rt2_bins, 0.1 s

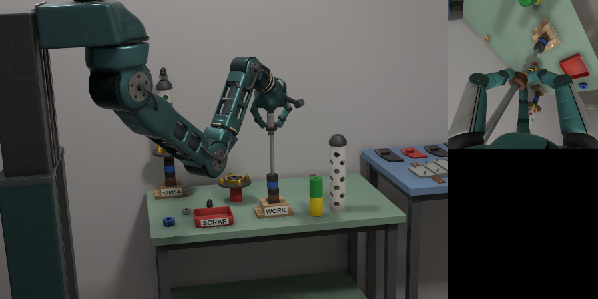R 479 436 268, 9 46 -88, -94 -26 -23, 30, tips 0 -26 152, 15 9 149, -22 13 152. Base. Camera 130 -1428 721, 11 96 -26, 99 -12 -4

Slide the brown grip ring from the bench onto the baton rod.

0 128 128 113 126 128 126 229 128 128 128 128 128 128 128 129 128 128 128 128
